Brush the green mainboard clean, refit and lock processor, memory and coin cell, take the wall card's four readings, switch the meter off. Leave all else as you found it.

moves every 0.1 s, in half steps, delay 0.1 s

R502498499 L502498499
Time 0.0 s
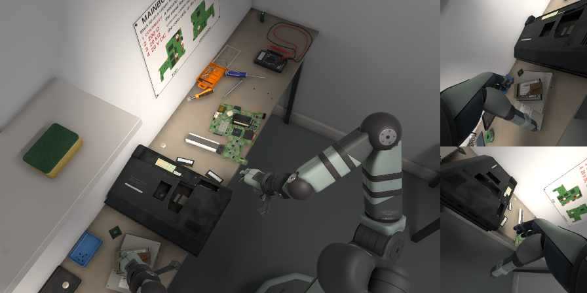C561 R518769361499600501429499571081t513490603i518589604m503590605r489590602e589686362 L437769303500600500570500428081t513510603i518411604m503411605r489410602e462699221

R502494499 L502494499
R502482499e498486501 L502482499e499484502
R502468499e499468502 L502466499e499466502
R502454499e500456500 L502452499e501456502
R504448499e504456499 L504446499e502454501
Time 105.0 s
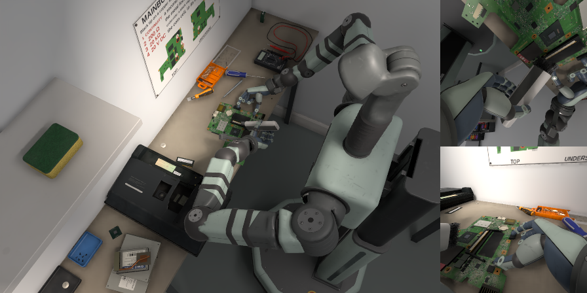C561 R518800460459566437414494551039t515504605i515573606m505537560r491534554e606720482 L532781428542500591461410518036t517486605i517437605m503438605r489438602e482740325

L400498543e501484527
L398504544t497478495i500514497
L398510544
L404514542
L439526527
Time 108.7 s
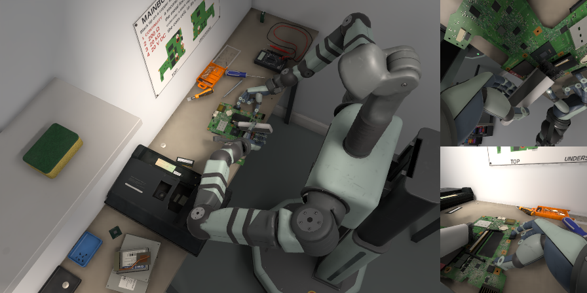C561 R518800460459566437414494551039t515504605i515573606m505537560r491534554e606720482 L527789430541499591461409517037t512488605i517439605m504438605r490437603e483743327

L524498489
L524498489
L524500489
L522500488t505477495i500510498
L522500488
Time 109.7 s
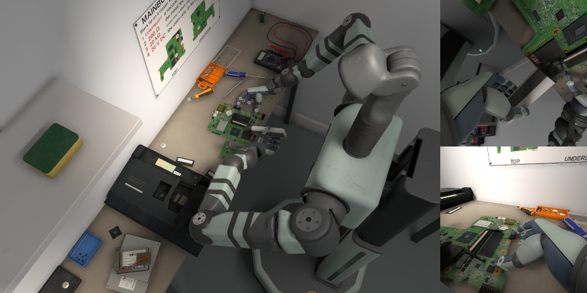C561 R518800460459566437414494551039t515504605i515573606m505537560r491534554e606720482 L539789425541499591461409517037t512488605i518439605m504438605r490437603e484747325

L516482491t506476495
L511462493
L503454497
L494460502t500477495i500513497r499503499
L460472519
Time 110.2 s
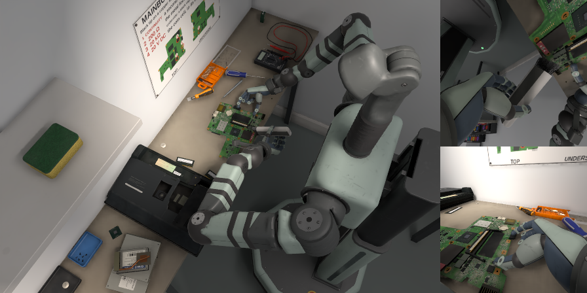C561 R518800460459566437414494551039t515504605i515573606m505537560r491534554e606720482 L543783423541500591461410517037t517486605i517437606m503438605r490438602e483745324

L420488534t498477494i500514497e492476508
L399496541e495480512
L397500542t497477494m500507498r501502500
L398502544
L400504543
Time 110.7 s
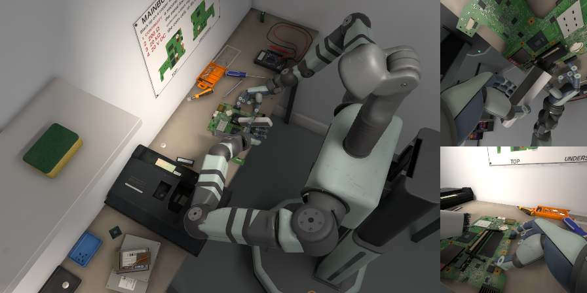C561 R518800460459566437414494551039t515504605i515573606m505537560r491534554e606720482 L524780432541499591461410517036t516486605i517437605m503438605r489439602e481738327

L399508541t498476494i500514497
L405514538
L440526524
L479536508
L503536497t497476494m501508498
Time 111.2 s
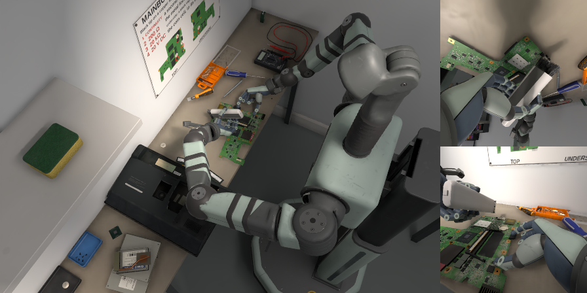C561 R518800460459566437414494551039t515504605i515573606m505537560r491534554e606720482 L501783442542499591461409517037t515486605i518437605m503438605r489438602e483734339

L509526494
L514514490
L520506489t500477495i499513497m500508498
L524502487t502477495i499511497r500504499
L524500489t502478495m500507498
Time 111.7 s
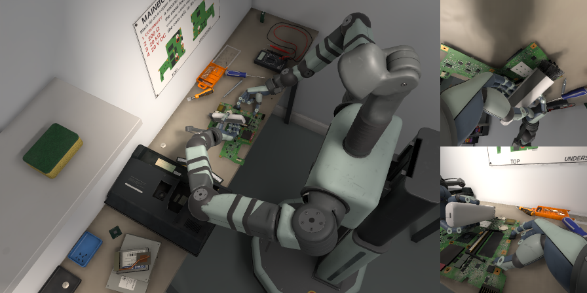C561 R518800460459566437414494551039t515504605i515573606m505537560r491534554e606720482 L503789441541499591461409517037t511487605i518438605m504437605r490437603e484737338

L524498487
L524496487t502476495i500512498m500508498
L522496490t502473494i500513497
L522498490t503472493i500514497m500509498
L514500492
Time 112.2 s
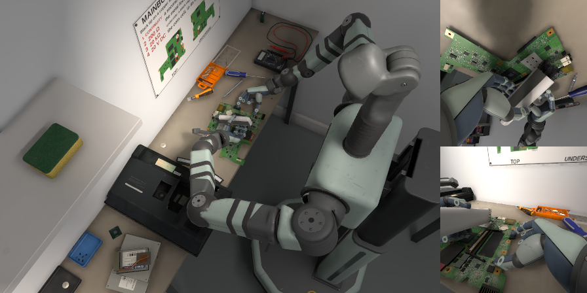C561 R518800460459566437414494551039t515504605i515573606m505537560r491534554e606720482 L509789439541499591461409517037t511487605i517439605m504438605r489437602e483739334

Lt503474494i500513497m500508498
Li500512497
Lt504476495r500503499
L501498498t504477495i499510498m500507498
L509498495
L518500491t504478496r500502500
L524500487t503477495
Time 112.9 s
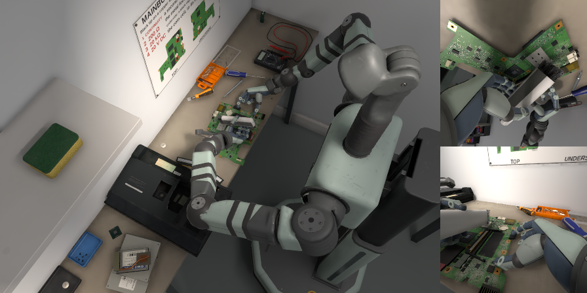C561 R518800460459566437414494551039t515504605i515573606m505537560r491534554e606720482 L512789437541499591461409517037t512488605i517439605m504438605r489437602e483739333

L524500487
L522502490
L522504490
L524502487t504475495i500512498r500503499e502514493
L524500487t503475494i500512497
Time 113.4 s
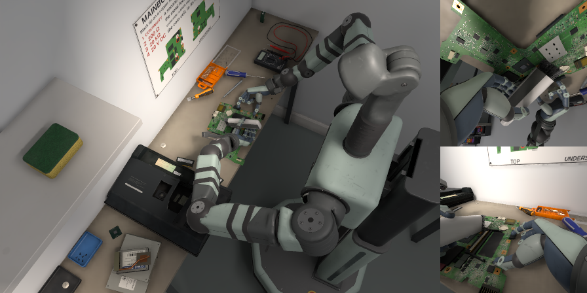C561 R518800460459566437414494551039t515504605i515573606m505537560r491534554e606720482 L518789435541499591461409517037t512487605i517438605m503438605r489437602e483741330

L522500488m500508498
L522500490t503476495
L524500489m500507498r500502500
L524500487
L524500487
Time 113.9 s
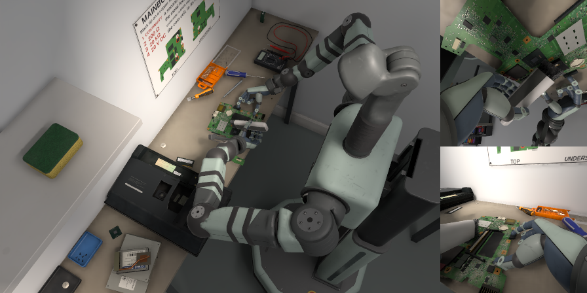C561 R518800460459566437414494551039t515504605i515573606m505537560r491534554e606720482 L524789432541499591461409517037t512488605i518439605m503438605r489437602e483743328

L524500487
L522498490t504477495i499511498
L522496490
L522498488
L522500488t504475495i500512497r500503500
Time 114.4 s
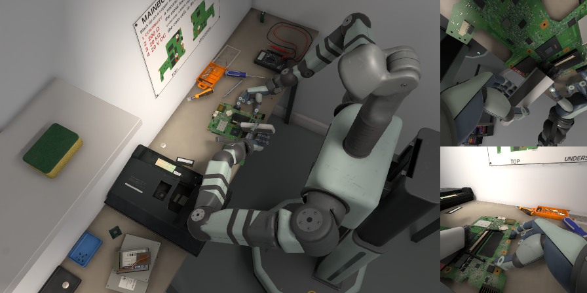C561 R518800460459566437414494551039t515504605i515573606m505537560r491534554e606720482 L530789429541499591461409517037t512488605i517438605m503438605r489437602e483744326

L524500489
L524500489
L524500489t505476495i499511498
L524500487
L524500487
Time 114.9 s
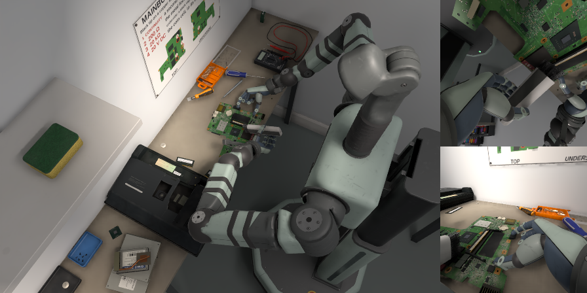C561 R518800460459566437414494551039t515504605i515574606m505537560r491534554e606720482 L536789427541499591461409517037t512488605i518439605m503438605r489437603e484745325

L522500488
L522502490
L522500490t505477495i500510497e506512498
L518482491t505478495e501502498
L511462493i500509498m500506498e494486500
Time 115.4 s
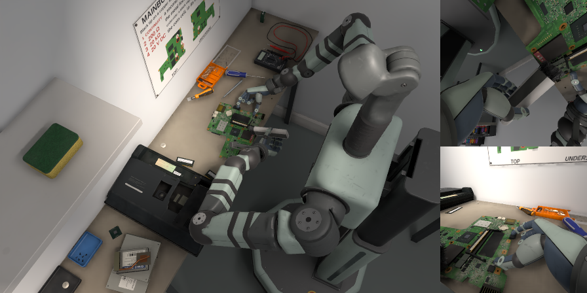C561 R518800460459566437414494550039t515504605i515574606m505537560r491534554e606720482 L542789424541499591461409517037t512488605i517439605m503438605r489437603e485747325

L505454497t503475494i500512497m500507498r500503499e490478503
L502458499t500469491i500518496m500510497r500504499e491478505
L500476500t500468490i500519495e495486503
L500490500t499468490e499496502
Lt498470491i500518495
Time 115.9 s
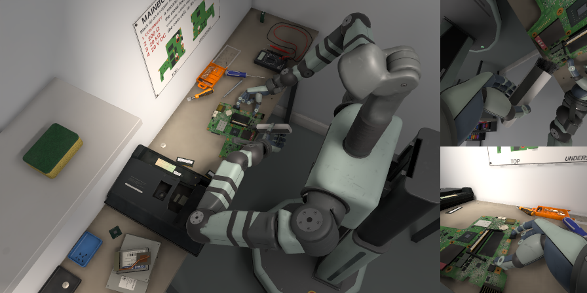C561 R518800460459566437414494551039t515504605i515575606m505537560r491534554e606720482 L543780423541500591461410517036t517486605i517437605m503438605r489439602e483743325

Lt498472493i500517496r501503500
L494500500t497477495i500514497m501508498r501502500
L462498506501502502500t497480496i500512498m501506498
L426496511t497484497i500509498
L407496517502502501500t497486498i500507499m500504499r500502500
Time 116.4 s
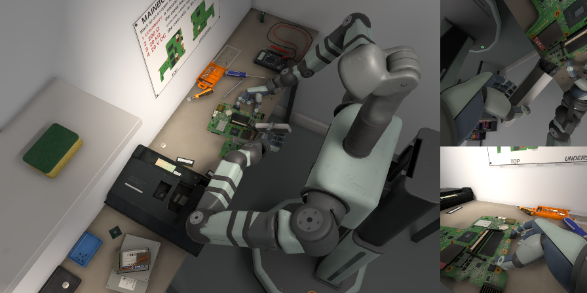C561 R518800460459566437414494551039t515504605i515575606m505537560r491534554e606720482 L540780424542500591461409517037t514487605i518438605m503438605r490438603e482742324

L407500515502502501500t498484498i500508499m500505499
L407502515t499477495i499511498m500506498r500503499
L409504516501502502500t501472493i499514497m500508498r500504499
L409504516503502503500t501473493e498486517
Re500504500 L409504516t500475494i500513497e500488523
